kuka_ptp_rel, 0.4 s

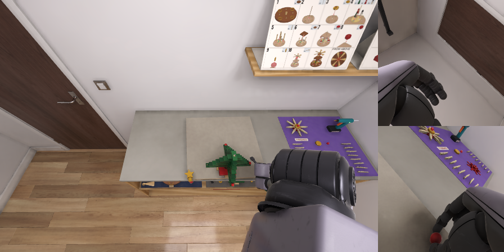R joints -42 21 66 -8 -52 149, -86 -542 47, 0 0 -100, -67 -75 0, 5, tips 14 32 124, 22 60 126, 5 44 69, -12 41 61, -27 38 56. L joints -14 9 135 0 -40 0, 478 295 495, 69 8 -72, -73 12 -68, 42, tips 15 -18 124, 23 -76 125, 5 -75 125, -13 -76 122, -34 -76 109. Torso joints 795. Base. Head -60 58. Camera 194 -60 1045, 27 -46 -84, -87 -50 0

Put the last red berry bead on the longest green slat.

R: PTP_REL {A1 -4.06, A2 1.73, A3 6.95, A4 1.79, A5 -3.26, A6 0.59}
R: GRIP(0.0)
